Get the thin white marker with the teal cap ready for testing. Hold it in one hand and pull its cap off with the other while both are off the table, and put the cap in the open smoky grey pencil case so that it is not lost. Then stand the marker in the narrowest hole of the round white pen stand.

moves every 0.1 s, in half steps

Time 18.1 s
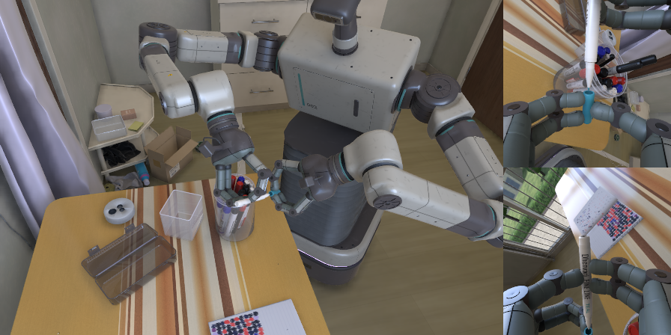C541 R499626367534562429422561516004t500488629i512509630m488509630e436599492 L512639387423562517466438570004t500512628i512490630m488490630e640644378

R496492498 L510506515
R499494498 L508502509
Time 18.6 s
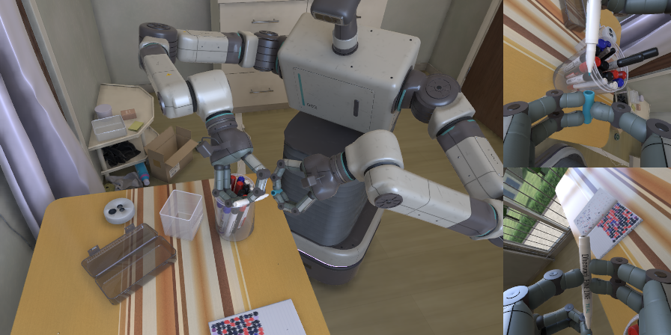C541 R499625367534562429422561516004t500488629i512509630m488509630e436599492 L513640389424562517466438570004t500512628i512490630m488490630e642645379

R498488508 L504502492498502501500
R494476513 L512506482496502501500
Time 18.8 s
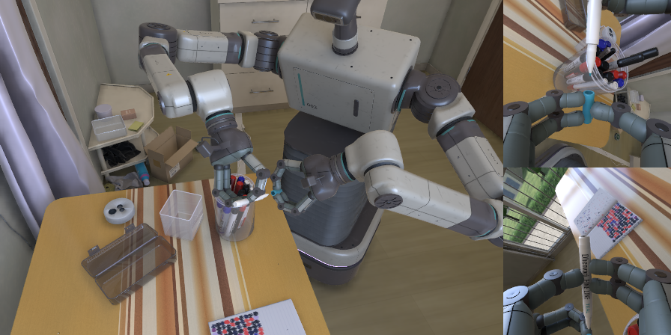C541 R498625367534562429422561516004t500488629i512509630m488509630e436599492 L513640388423562518466438571004t500512628i512490630m488490630e642645379

R486462519 L519512468493504500500
R477454523498500501500 L521516455490508499500
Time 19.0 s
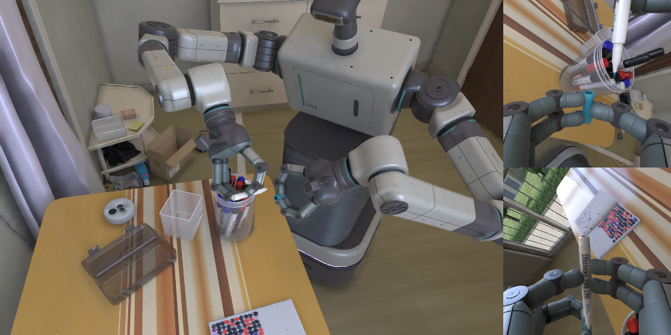C541 R497621369534562429422561516004t500488629i512509630m488509630e436598494 L515641385424562517467440573004t500512628i512490630m488490630e645645380

R453450527496500505500 L517524436486514500500
R434454527492500510500e486496540 L507526428478518500500
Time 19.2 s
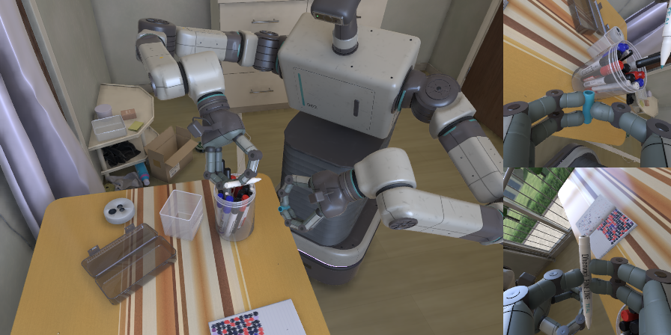C541 R493616371533562428421560515004t500488629i512509630m488509630e434597498 L517644378424563518471444577004t500512628i512490630m488490630e646645380

R416466525486502514500 L489524430473520499500
R405478520482502519500 L469518439473522499500
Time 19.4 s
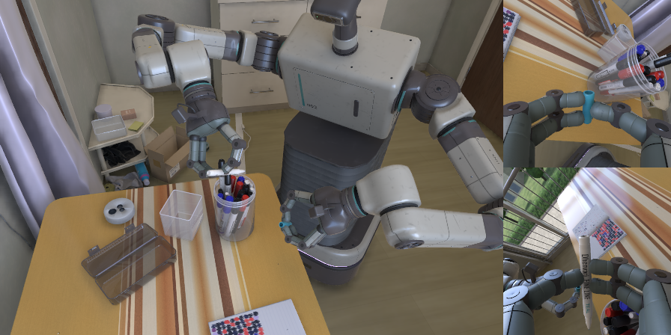C541 R484613374530560425419557513004t500488629i512509630m488509630e432597503 L517647370426565517477451584004t500512628i512490630m488490630e644646380

R398494517479502523500 L452510450471522500500
R399506514478502524500 L443506458471522500500
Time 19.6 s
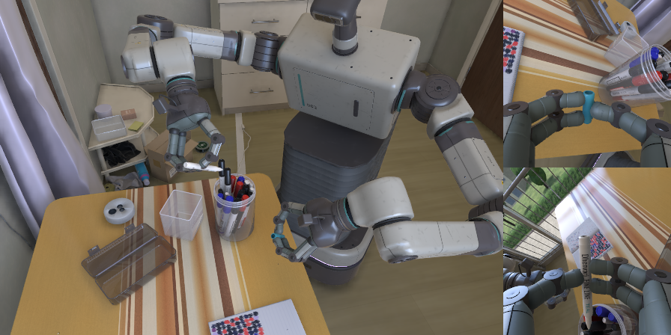C541 R473612375524556421414550510004t500488629i512509630m488509630e430599509 L512649364427567517484460590004t500512628i512490630m488490630e638646378

R401512513478502524500 L435502467470522498500
R402518512478504524500e489528545 L428502476470522498500
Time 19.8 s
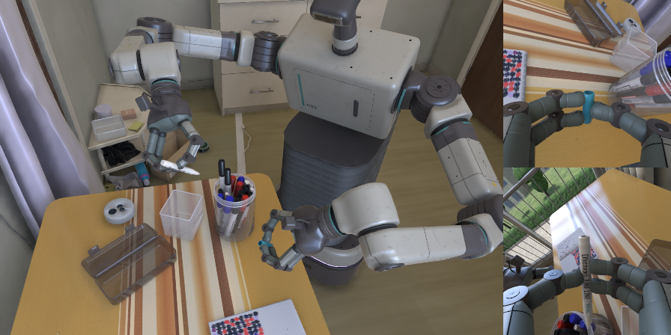C541 R462613376519551416410543506004t500488629i512509630m488509630e429603515 L505650360429569516492470595004t500512628i512490630m488490630e629645377

R402526512477504527500 L422498480471522500500
R406530514476504528500 L420496484471522500500
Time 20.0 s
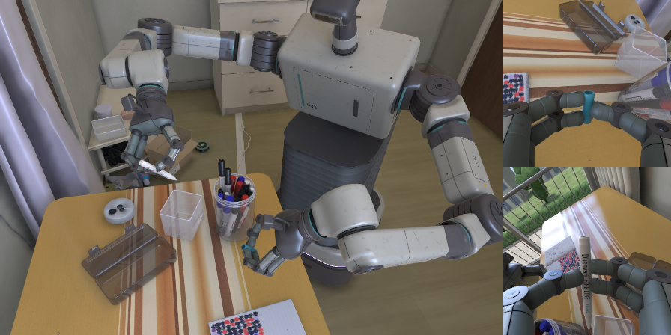C541 R451616377513545412406534504004t500488629i512509630m488509630e428606521 L496650357431571515501480598004t500512628i512490630m488490630e620643376

R410536517476502526500 L416496489471522500500
R411540521476502526500 L410496491469522501500
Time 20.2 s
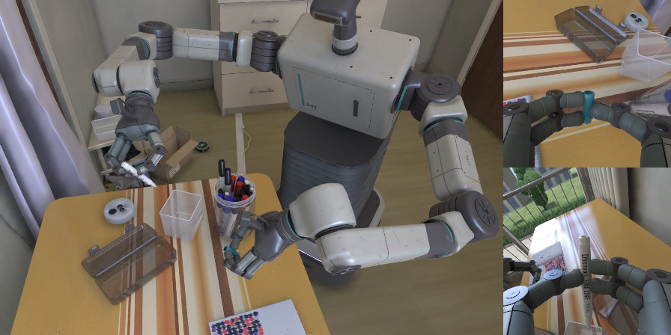C541 R441620379508539408403525502004t500488629i512509630m488509630e427610526 L487650356432572513509491599004t500512628i512490630m488490630e611641375

R415542528477502527500 L406496496469522501500
R424544534477502527500 L405496498471522500500
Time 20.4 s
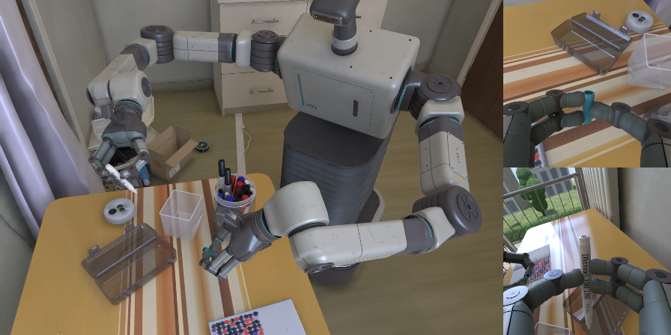C541 R431625381504531405401516501004t500488629i512509630m488509630e427615531 L477650355433573511518502598004t500512628i512490630m488490630e601638376

R441542537479502523500 L403496502471522500500
R459538539483502518500 L402498505471522500500
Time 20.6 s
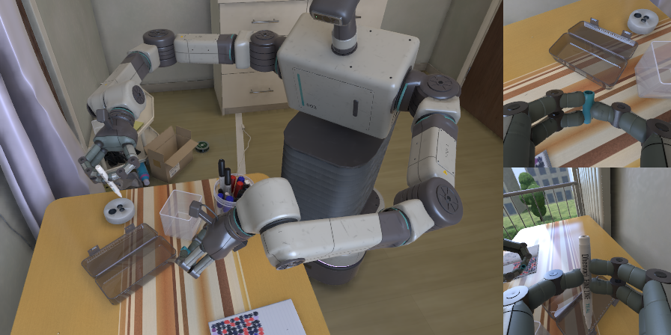C541 R424630385501524403400508501004t500488629i512509630m488509630e428621537 L466650355434575509526511596004t500512628i512490630m488490630e590633379

R475528538487502513500 L402500508471522500500
R486520533489502509500 L406504510472520502500t500487491i500510495
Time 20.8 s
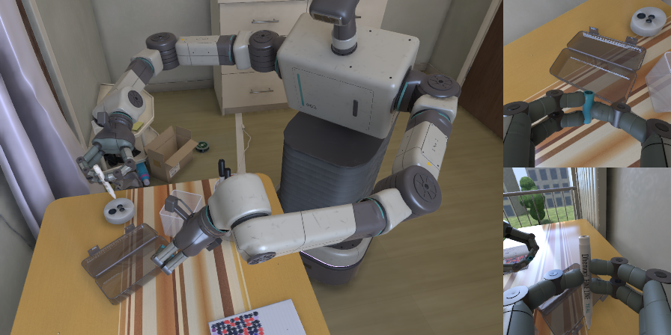C541 R420633389499520402400503502004t500488629i512509630m488509630e429625541 L455651355435576507535521591004t500512628i512490630m488490630e579629383

R498512526 L417506512475518502500
R501508519498500504500 L430512513479514502500
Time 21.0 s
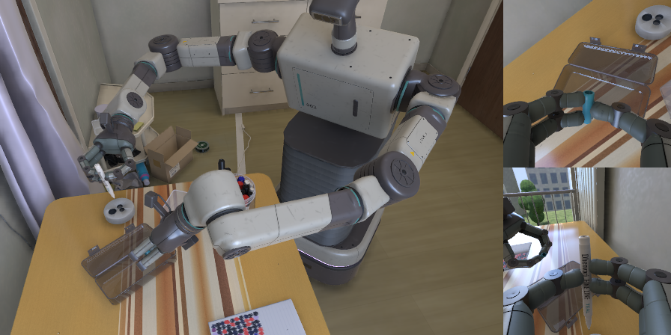C541 R419636392498517402400501502004t500488629i512509630m488509630e430628544 L445652357435576505541529586004t500512628i512490630m488490630e569625389

R504498509 L451516513487508502500
L468520514
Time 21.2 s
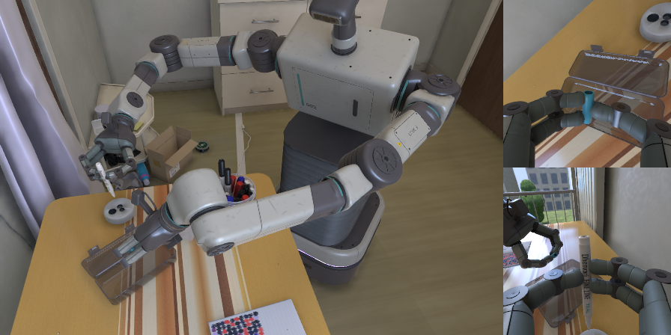C541 R419636394498517401400500502004t500488629i512509630m488509630e430629546 L439654358436576503544534583004t500512628i512490630m488490630e563622394

L485518510
L495514511
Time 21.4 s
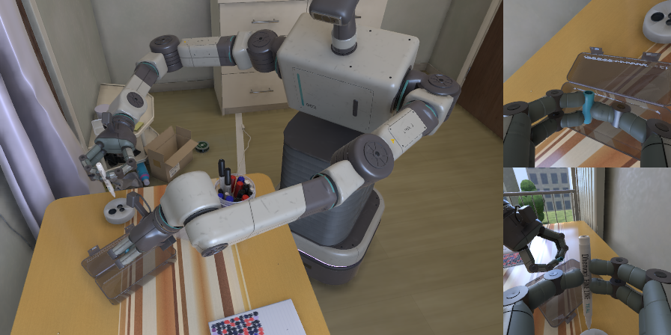C541 R419636394498517401400500502004t500488629i512509630m488509630e430629546 L436656359435576503544534583004t500512628i512490630m488490630e560622397

L502506506
hold
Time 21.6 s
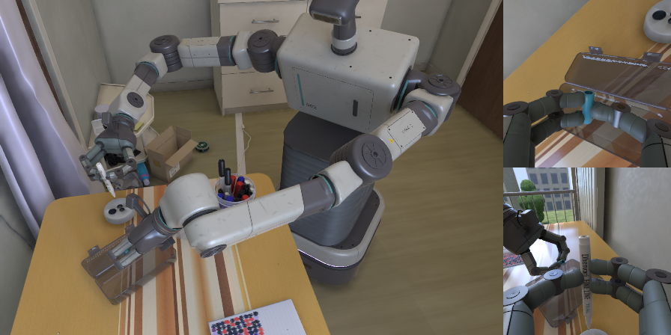C541 R419636394498517401400500502004t500488629i512509630m488509630e430629546 L436657359435576503544535583004t500512628i512490630m488490630e560622398

hold
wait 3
R504496499
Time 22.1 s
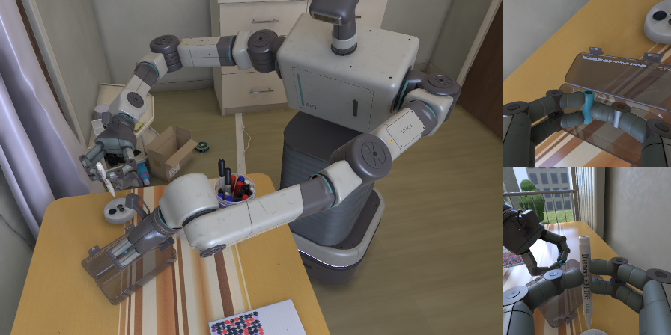C541 R419636394498517401400500502004t500488629i512509630m488509630e430629546 L436657359435576503544535583004t500512628i512490630m488490630e559622398

R508496497
hold
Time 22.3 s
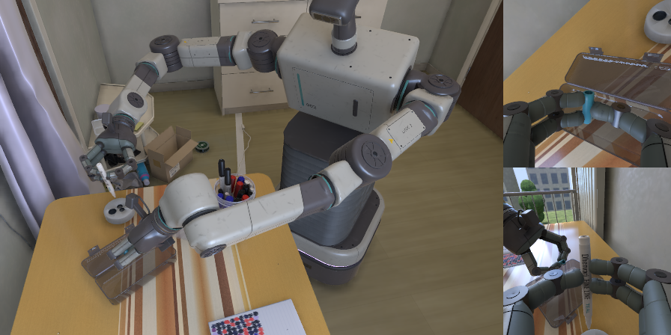C541 R419636393498517401400500502004t500488629i512509630m488509630e430629545 L436657359435576503544535583004t500512628i512490630m488490630e559622398

hold
hold
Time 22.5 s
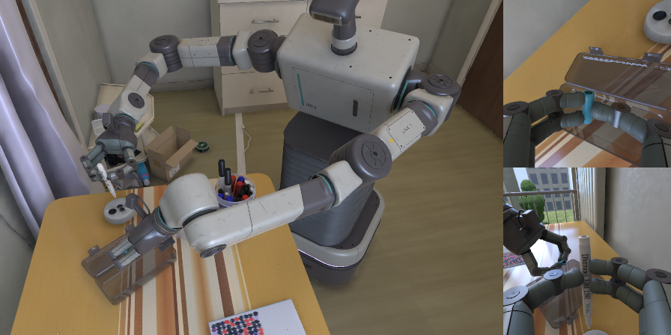C541 R420636393498517401400500502004t500488629i512509630m488509630e430629545 L436657359435576503544535583004t500512628i512490630m488490630e559622398

L508506504
L509516503
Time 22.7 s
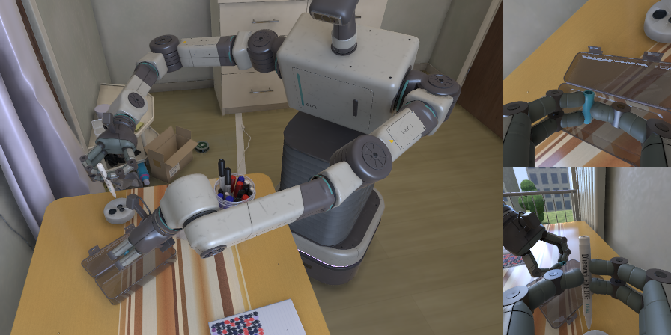C541 R420636393498517401400500502004t500488629i512509630m488509630e430629545 L436659359435576503544535583004t500512628i512490630m488490630e560623397

L509524503
L507526503
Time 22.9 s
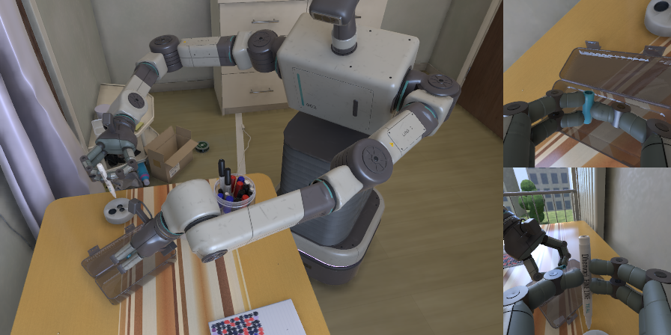C541 R420636393498517401400500502004t500488629i512509630m488509630e430629545 L436662359435576503544535583004t500512628i512490630m488490630e560625397

L507526503
L507524503
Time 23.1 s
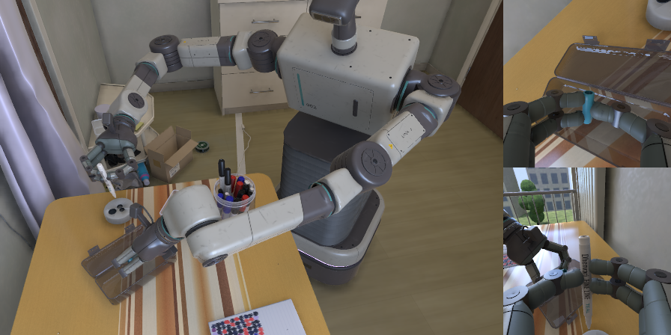C541 R420636393498517401400500502004t500488629i512509630m488509630e430629545 L436665359435576503544535583004t500512628i512490630m488490630e561626397

L507518503
L507512503
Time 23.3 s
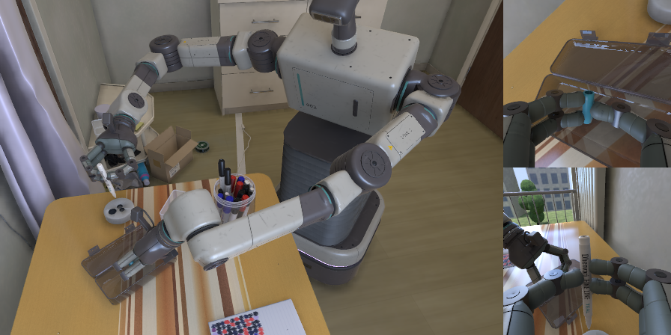C541 R420636393498517401400500502004t500488629i512509630m488509630e430629545 L436667359435576503544535583004t500512628i512490630m488490630e561627397

L507508503
L507506503t500490493i500508496m500509495
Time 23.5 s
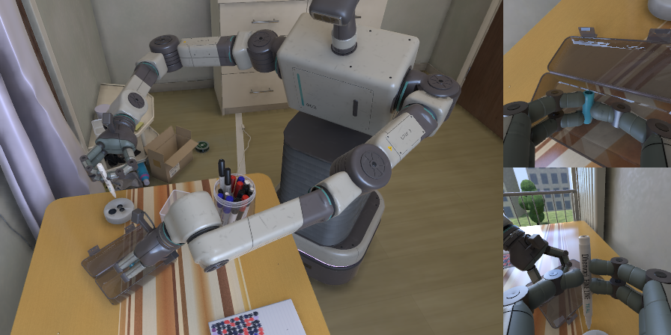C541 R420636393498517401400500502004t500488629i512509630m488509630e430629545 L436669359435576503544535583004t500512628i512490630m488490630e561628397

Lt500496498i500503499m500503499
Lt500501500i500499500m500499500
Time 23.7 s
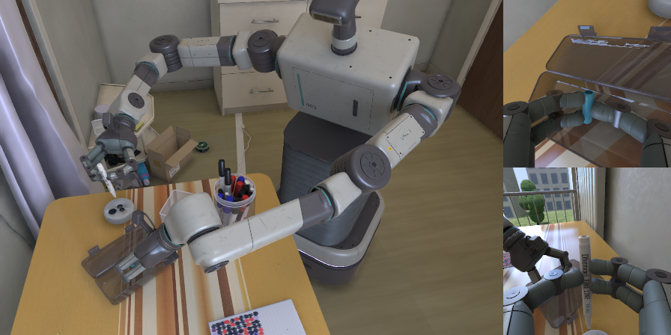C541 R420636393498517401400500502004t500488629i512509630m488509630e430629545 L436669359435576503544535583005t500512629i512490630m488490630e561628397

Lt500501500
Lt500502500i500498500m500498500
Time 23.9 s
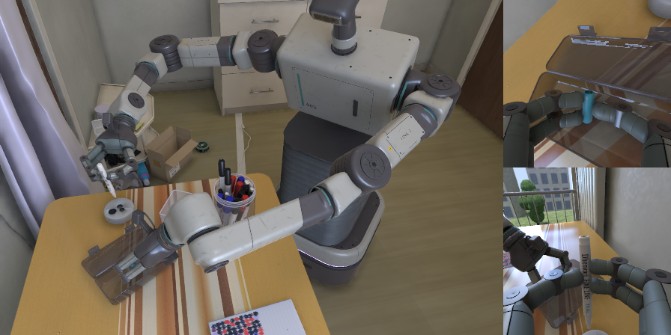C541 R420636393498517401400500502004t500488629i512509630m488509630e430629545 L436669359435576503544535583008t500514629i512489631m488489630e561628397

Lt500502499i500498499m500498499
Lt500506500i500494500m500494500
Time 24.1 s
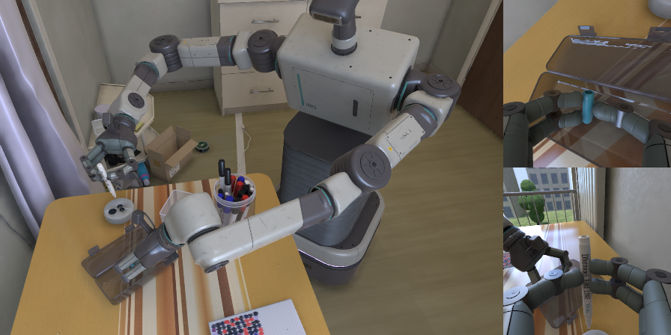C541 R420636393498517401400500502004t500488629i512509630m488509630e430629545 L436669359435576503544535583010t500515629i512488630m488488630e561628397

Lt500507500i500493500m500493500
Lt500505501m500494501
